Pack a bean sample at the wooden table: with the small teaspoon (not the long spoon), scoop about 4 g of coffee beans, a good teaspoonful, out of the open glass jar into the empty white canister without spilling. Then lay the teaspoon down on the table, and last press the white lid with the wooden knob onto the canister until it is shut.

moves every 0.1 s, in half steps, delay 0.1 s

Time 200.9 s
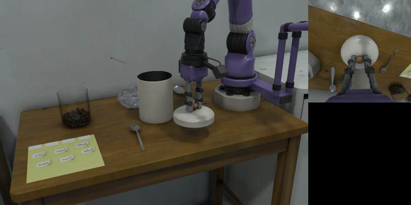C522 R525578441500600500421500439019

R493412507502512499500
R486416515502510499500
R478422525500510500500
R464440542500512500500
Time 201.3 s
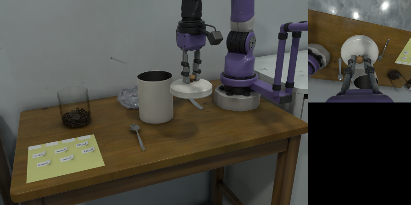C522 R523559443500600500416500446019

R451460556502512499500
R446478562503512500500
R444492566501512502500
R444502566501512502500
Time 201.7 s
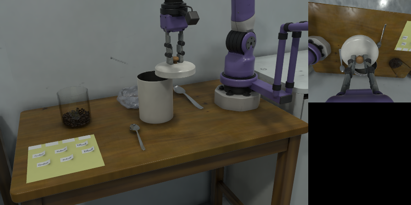C522 R512551456501600499411500454019

R446508562503510500500
R453510552503508500500
R464510540
R479506522
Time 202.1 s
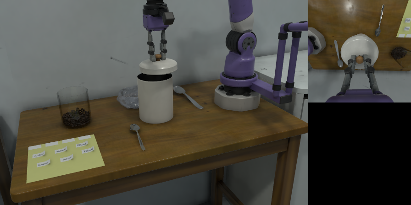C522 R501553468501600500408501460019

R491502508
hold
hold
hold
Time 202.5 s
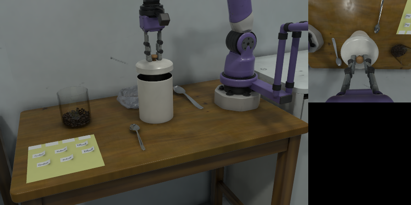C522 R499553470500600500408500460019

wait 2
R500510500
R500520500
R500520500
R501516502
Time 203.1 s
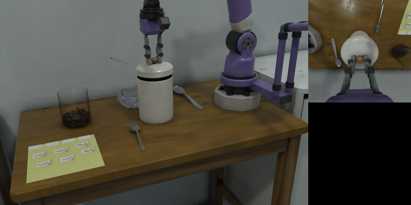C522 R499556470500600500408500460019

R500512500
R500510500
R500510500
R500508500
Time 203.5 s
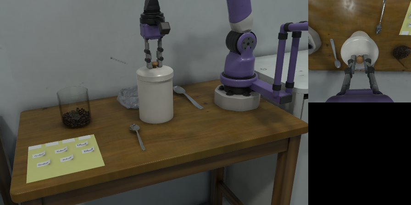C522 R500559470500600500408500460019

hold
hold
R500500500
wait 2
R500506500
R500510500
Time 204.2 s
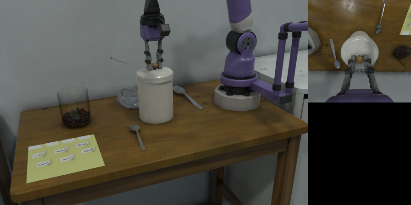C522 R499560470500600500408500460019

R500512500
R500510500
R500508500
R502510499
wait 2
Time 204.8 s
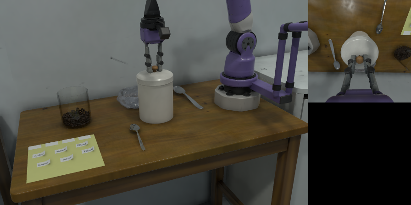C522 R499562470500600500408500460019

R500506500
R500504500500502500522
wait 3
R500502500
hold
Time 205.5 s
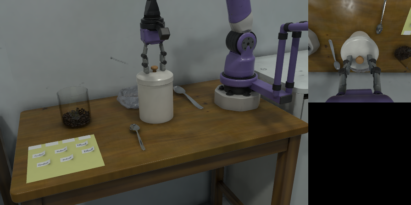C522 R499562470500600500408500461041

R500496500500500500516
R500478500
R500458500500500500523
R500438500
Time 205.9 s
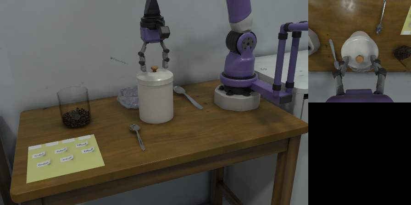C522 R499560470500600500408500461057

R500428500
R500452500
hold
hold
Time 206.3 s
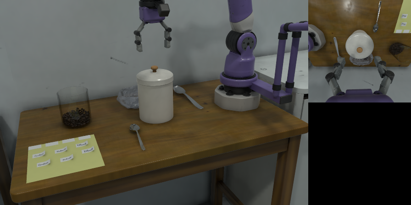C522 R499547470500600500408500461073

hold
hold
hold
hold
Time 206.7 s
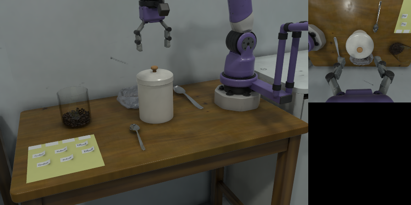C522 R499547470500600500408500461073

hold
hold
hold
hold
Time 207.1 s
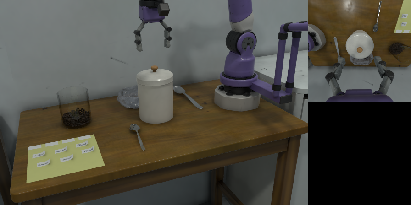C522 R499547470500600500408500461073

done
